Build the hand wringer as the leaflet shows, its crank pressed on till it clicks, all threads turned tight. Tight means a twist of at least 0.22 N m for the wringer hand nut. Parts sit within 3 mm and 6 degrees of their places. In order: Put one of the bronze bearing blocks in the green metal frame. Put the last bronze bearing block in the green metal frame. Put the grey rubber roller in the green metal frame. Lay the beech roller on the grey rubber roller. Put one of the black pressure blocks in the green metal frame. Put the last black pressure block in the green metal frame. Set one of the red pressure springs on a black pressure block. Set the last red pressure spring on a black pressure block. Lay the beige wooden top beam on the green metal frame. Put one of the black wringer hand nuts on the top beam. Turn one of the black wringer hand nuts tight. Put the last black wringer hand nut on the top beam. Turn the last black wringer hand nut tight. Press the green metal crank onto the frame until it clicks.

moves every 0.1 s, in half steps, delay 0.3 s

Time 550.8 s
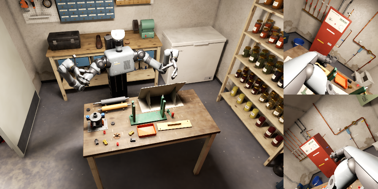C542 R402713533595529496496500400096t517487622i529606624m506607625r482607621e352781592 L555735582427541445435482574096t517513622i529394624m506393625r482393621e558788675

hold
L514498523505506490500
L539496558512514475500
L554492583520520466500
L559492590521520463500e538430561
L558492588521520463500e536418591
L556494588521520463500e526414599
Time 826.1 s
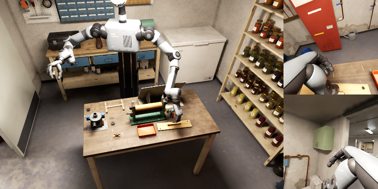C542 R349691505514563423438445444019t516522623i526570625m506544575r487540567e338694639 L564793500469595500449483584036t517480624i526427624m506428625r487460567e570708605

L524526513504528501500
R497502499 L506510506
L499500503500502500500
hold
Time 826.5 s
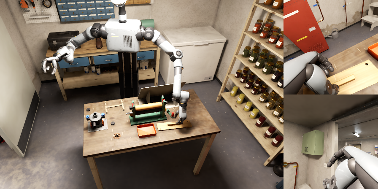C542 R341686509506557418432442455019t516522623i526570625m506544575r487540567e342700644 L574803506471595514480480596036t517480624i526427624m506427624r487460567e572702597

hold
hold
L494522500
L489542500
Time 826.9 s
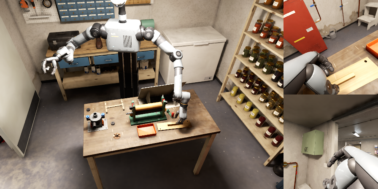C542 R341686509506557418432442455019t516522623i526570625m506544575r487540567e342700644 L574803506472595515483480596036t517480624i526427624m506427624r487460567e572702596

L487546500
L490536501
L492532503
L495526504
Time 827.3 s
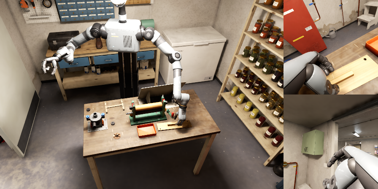C542 R341687509506557418432442455019t516522623i526570625m506544575r487540567e342700644 L572809506471595515483479596036t517480624i526427624m506427624r487460567e569705595

L496516501
hold
hold
hold
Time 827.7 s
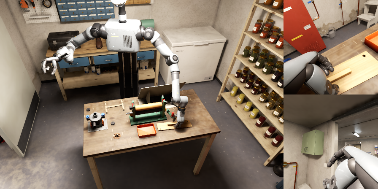C542 R341687509506557418432442455019t516522623i526570625m506544575r487540567e342700644 L571815507471595515483479596036t517480624i526427624m506427624r487460567e564709592

Lt500493499i500504500m500504500
hold
Li500504500
Lt500496500i500504500m500504500
Li500504500
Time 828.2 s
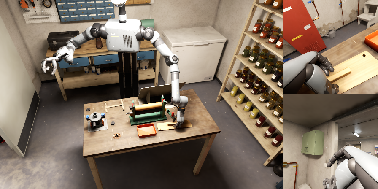C542 R341687509506557418432442455019t516522623i526570625m506544575r487540567e342700644 L571815507472595515483479596031t517477624i526429624m506429624r487460567e564710591

Lt499498500i500504500m500504500
Lt499497500i500504500m500504500
Lt500496500i500504500m500504500
Li500504500m500504500
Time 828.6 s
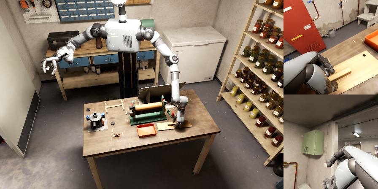C542 R341687509506557418432442455019t516522623i526570625m506544575r487540567e342700644 L571815507472595515483479596021t517471623i525434624m506433624r487460567e564710591

Lt500496500i500504500m500504500
Lt500496500i500504500m500499500
Lt500501500i500505500
Lt501491497i500504498m500505498r500500499
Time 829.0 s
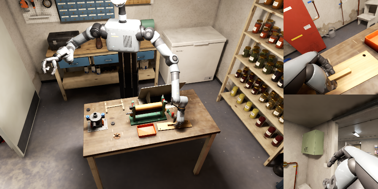C542 R341687509506557418432442455019t516522623i526570625m506544575r487540567e342700644 L571815507472595515483479596014t517468624i525438624m506437624r487460567e564710591

Lt503474489i499512495m500514495r500500497
Lt506459478i498519491m500520490
Lt507457475i498522490m500521489r500500497
Lr500500497
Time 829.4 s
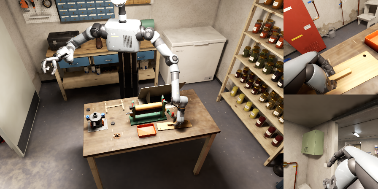C542 R341687509506557418432442455019t516522623i526570625m506544575r487540567e342700644 L571815507472595515483479596011t517467623i525440624m506439624r487460567e564710591

Lr500500497
L500492500r500500497
L500478500r500500497
L502458499
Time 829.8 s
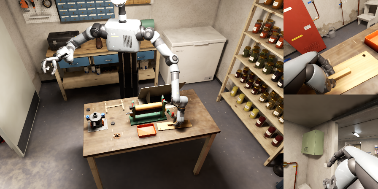C542 R341687509506557418432442455019t516522623i526570625m506544575r487540567e342700644 L571815507472595515483480596008t516465623i525441624m506439624r487460563e564710592

L502436499t508460477i498524489m500522488r500499497e544456523
L500440500
L498468501
L496492501r500499499
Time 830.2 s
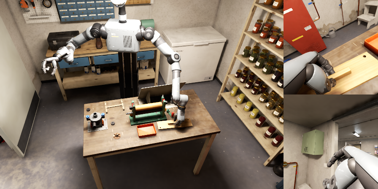C542 R341687508506557418432442455019t516522623i526570625m506544575r487540567e342700644 L571809507472595515483479596007t516463622i525440624m506439624r487460559e567707594

hold
hold
L489452504
L474406511498500501500
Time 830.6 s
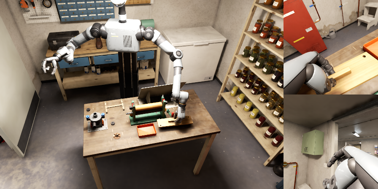C542 R341687509506557418432442455019t516522623i526570625m506544575r487540567e342700644 L571803507472595515483479596007t516463622i525440625m506439624r487458557e572702597

L467384514
L463386515497498499500
L464386513
L464390513498500501500
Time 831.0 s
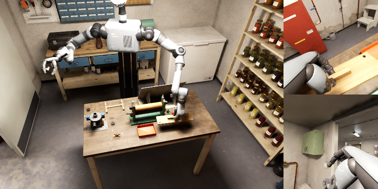C542 R341687508506557418432442455019t516522623i526570625m506544575r487540567e342700644 L567791508472595514482480596007t517463622i525440625m506439624r487458557e577696601

L460392512498500501500
L455394516496498501500
Re500502500 L442400522496498501500e508408512
L427414528496498501500e503414508
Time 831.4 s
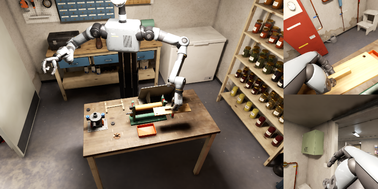C542 R341687509506557418432442455019t516522623i526570625m506544575r487540567e342700644 L560767511473595512481482597007t517463622i525440625m506439624r487458557e585680608

L410444534496498499500t507461478i498524488m500523487r500499499
L399474539496498499500
L394494541494498500500
L395498539492496501500
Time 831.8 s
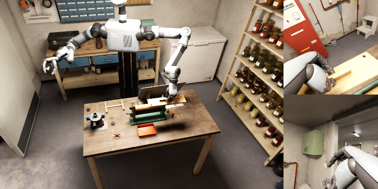C542 R341686509506557418432442455019t516522623i526570625m506544575r487540567e342700644 L546748516473596508479486597007t517463622i525440625m506439624r487458557e587661612

L399504539494496500500
L411512535494498500500
L442526522
L474536509
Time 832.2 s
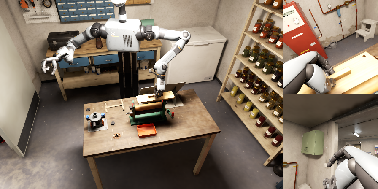C542 R341687509506557418432442455019t516522623i526570625m506544575r487540567e342700644 L524746524473596503477491597007t517464622i525440624m506439624r486457556e587670615

L494526502
L502510499
hold
hold
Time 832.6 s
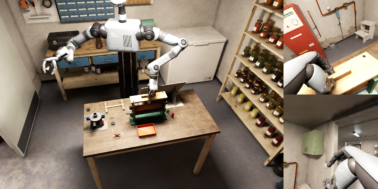C542 R341687509506557418432442455019t516522623i526570625m506544575r487540567e342700644 L513752528473596501476493597007t516464622i525440624m506439624r486457556e584685615

L502504506499500498500
L503510509
L505512507
L503512503
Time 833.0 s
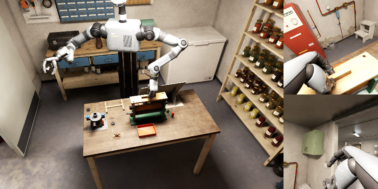C542 R341687509506557418432442455019t516522623i526570625m506544575r487540567e342700644 L513753528473596501476493597007t517464622i525440624m506439624r486457556e584686615

L503512501
L500510500e501504497
L498506501e501502497
Le502500499
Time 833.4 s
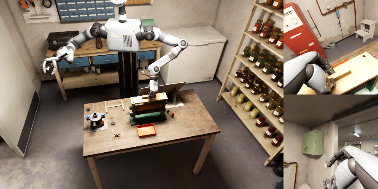C542 R341687509506557418432442455019t516522623i526570625m506544575r487540567e342700644 L514756529474597501476493597007t517464622i525440624m506439624r486457556e583687616

hold
hold
L501508502
L501518502
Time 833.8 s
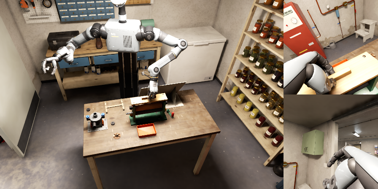C542 R341687508506557418432442455019t516522623i526570625m506544575r487540567e342701644 L514757529474597501476493597007t516464622i525440624m506439624r486457556e583688616

L501518502t508462479i498524488m500523486
L500514500
L500514500
L501512502
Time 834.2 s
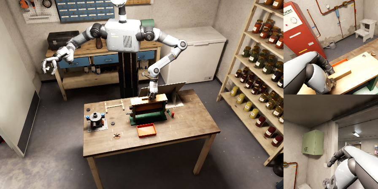C542 R341687509506557418432442455019t516522623i526570625m506544575r487540567e342701644 L514759529474597501476493597007t516464622i525440624m506439624r486457556e583689616

L501506502
hold
hold
L501506502500500500500t505470486i498519492m500518491
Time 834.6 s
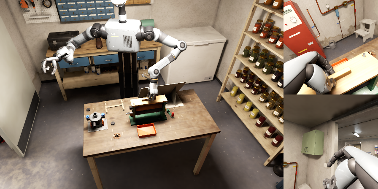C542 R341687509506557418432442455019t516522623i526570625m506544575r487540567e342701644 L514761529474597500477493597007t517464622i525440624m506439624r486457556e582691617

Lt502489497i499507498m500506498
Lt500501500i500499500m500499500
Lt500501500i500499500m500499500
Lt500501500i500498500m500498500
Lt500502500i500498500m500498500
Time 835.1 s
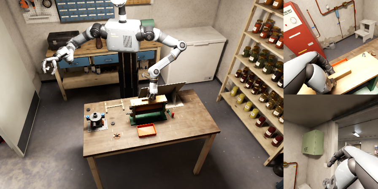C542 R341687509506557418432442455019t516522623i526570625m506544575r487540567e342701644 L514761529474596500477494597009t517465623i525440625m506439624r486457556e582692617

Lt500506500i501495500m500495500r500501502
Lt500508500i501494500m500492500r500501505
Li500496500m500492500r500501505
Lt500503501m500493501r500501505
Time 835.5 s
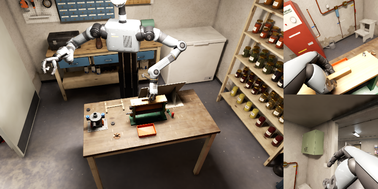C542 R341687509506557418432442455019t516522623i526570625m506544575r487540567e342701644 L514762529474597500477494597014t517467623i525437625m506437624r486457556e582692617

L501498497m500495501r500501505
L504476499r500501505
L506450500
L508436499m500503500e516442492
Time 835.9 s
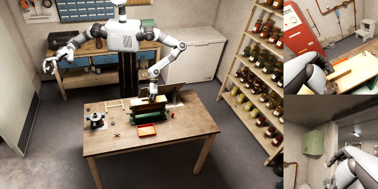C542 R341687509506557418432442455019t516522623i526570625m506544575r487540567e342701644 L514762529474597500477494597027t517474623i525432625m506430624r487459562e582692617

L506440500m500505500e516440490
L504462501e509462495
hold
Lm500501500
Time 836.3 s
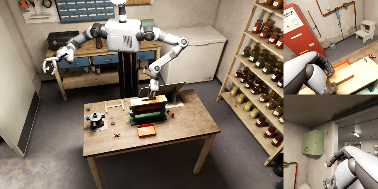C542 R341686509506557418432442455019t516522623i526570625m506544575r487540567e342700644 L515752529474597500477494597027t517474624i525432625m506428625r487459566e585684617

hold
hold
hold
L454500489498506494500t500505500i501495500m500495500
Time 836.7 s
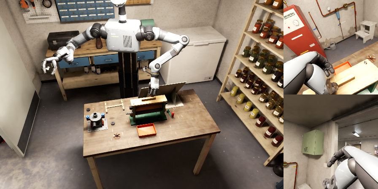C542 R341687509506557418432442455019t516522623i526570625m506544575r487540567e342701644 L516749529474597500477493597026t517474624i525432625m506432625r487459566e586680616

L404500479497512491500t500511500i501489500m500489500
L380498472496514489500t500513500i501488500m500488500
L380500472496514489500
L380500472496514489500
L383500475497514491500e416558413
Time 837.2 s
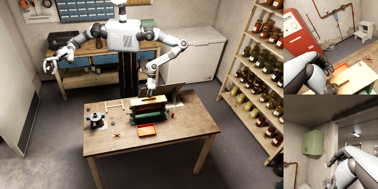C542 R341686509506557418432442455019t516522623i526570625m506544575r487540567e342701644 L507749527477597500480495598035t517479624i526428625m506427625r487459566e582690610

L386508478497514491500e414544418
L391522479497514491500e410538430
L400546480497514491500e414534447
L412568480497512492500e422530464
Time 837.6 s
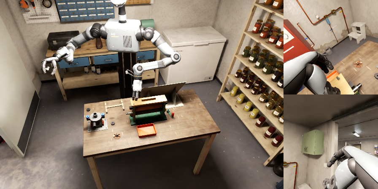C542 R341687508506557418432442455019t516522623i526570625m506544575r487540567e342700644 L481749521486599500491499600052t517488624i527420625m506419625r487459566e566707591

L426586483496508495500e430528480
L438598488497506497500e435526491
L450604490497506497500e440526498
L457608492499506496500e441524501
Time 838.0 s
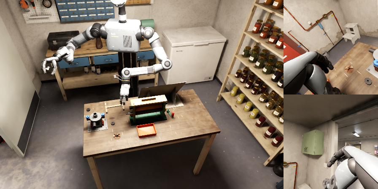C542 R341687509506557418432442455019t516522623i526570625m506544575r487540567e342701644 L460758516493600499500501600052t517488624i527420625m506419625r487459566e547714578

L457610492499506498500e437522503
L456610490497506499500e432520505
L459610491497506499500e424518506
L461602492499504498500e420514509
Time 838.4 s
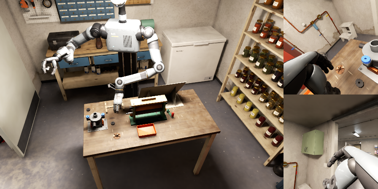C542 R341687509506557418432442455019t516522623i526570625m506544575r487540567e342700644 L447780513497600497505503600052t517488624i527419625m506419625r487459566e533720576

L478564497499502498500e448508508
L496524499
hold
hold
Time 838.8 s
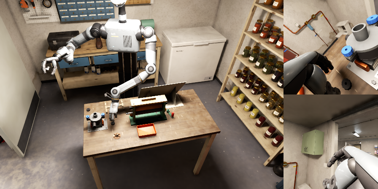C542 R341687509506557418432442455019t516522623i526570625m506544575r487540567e342700644 L438802511500600497510503599052t517488624i527419625m506419625r487459566e516723577

hold
hold
L500502500
L500502500
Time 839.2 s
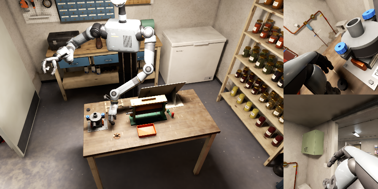C542 R341687509506557418432442455019t516522623i526570625m506544575r487540567e342700644 L437805511500600496510504599052t517488624i527419625m506419625r487459566e514723577

hold
hold
L500526500
L496550501
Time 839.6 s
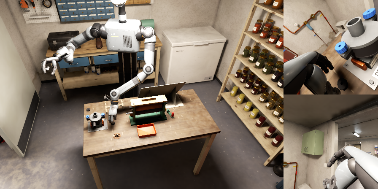C542 R341687509506557418432442455019t516522623i526570625m506544575r487540567e342701644 L437805511500600496510504599052t517488624i527419625m506419625r487459566e514723577

L495552504
L494544502
L498538501
L500530500
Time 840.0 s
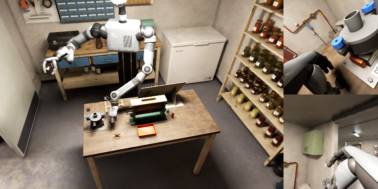C542 R341687509506557418432442455019t516522623i526570625m506544575r487540567e342701644 L437811511500600496510504599052t517488624i527419625m506419625r487459566e510724578

L502518499
hold
hold
Lt500499500
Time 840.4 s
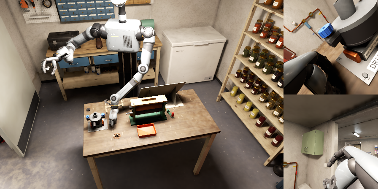C542 R341687509506557418432442455019t516522623i526570625m506544575r487540567e342700644 L436819511500600496510504599052t517488624i527419625m506419625r487459566e502725581

Lt500496500i500503500m500503500
Lt500494500i500505500m500505500
L503504501m500505500
Li500505500m500505500
Lt501495500i500505500m500505500
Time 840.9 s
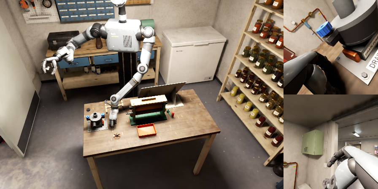C542 R341687509506557418432442455019t516522623i526570625m506544575r487540567e342701644 L436820511500600497510503599051t516488624i526421625m506420625r487459566e502724581

Lt501495500i500505500m500505500
Li500505500m500505500
Lt501494500i500505500m500505500
Li500505500m500505500
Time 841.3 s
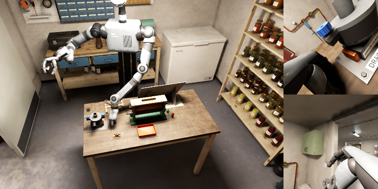C542 R341686509506557418432442455019t516522623i526570625m506544575r487540567e342701644 L436820511500600497510503599043t516487624i526427625m506427625r487459566e502725581

Lt501493500i500505500m500505500
Li499505500m500505500
Lt501492500i499505500m500505500
Li499506500m500505500
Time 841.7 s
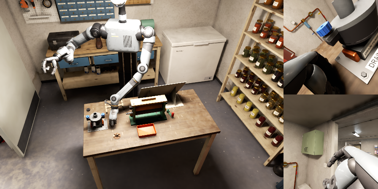C542 R341686509506557418432442455019t516522623i526570625m506544575r487540567e342701644 L436819511500600497510503599036t516486624i525433625m506433625r487459566e502725581

Lt501491500i499506500m500505500
Lt501495499i500502500m500506500
Lt501490499i500503499m500502499
Lt501483497i500505498m500504498r500500498
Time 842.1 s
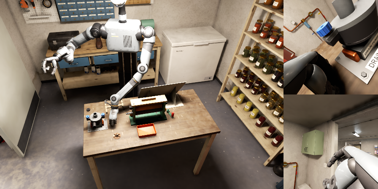C542 R341686509506557418432442455019t516522623i526570625m506544575r487540567e342701644 L436819511500600497510503599028t516484624i525439625m506439625r487459566e502725581

Lt502476495i499508497m500506496r500500497
Lt502475495i499509497m500507496
Lt502476495i499511496m500509496r500500497
L502502499r500500497
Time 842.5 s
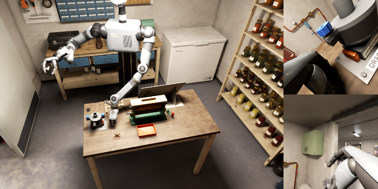C542 R341686509506557418432442455019t516522623i526570625m506544575r487540567e342701644 L436819511500600497510503599026t516483624i525440625m506440625r487459565e502725581

L503488497
L503472497r500500497
L500448500t502482497i499509497m500507497e545496484
L501436502r500499497e548492481
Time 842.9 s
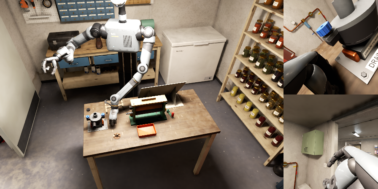C542 R341687509506557418432442455019t516522623i526570625m506544575r487540567e342701644 L436819511500600497510503599025t516481624i525440625m506440625r487459562e502725581

L500454500
L500484500t503479496i499510497m500508497r500499498
Lt503481496i499509497m500507497r500499498
Lt503482497
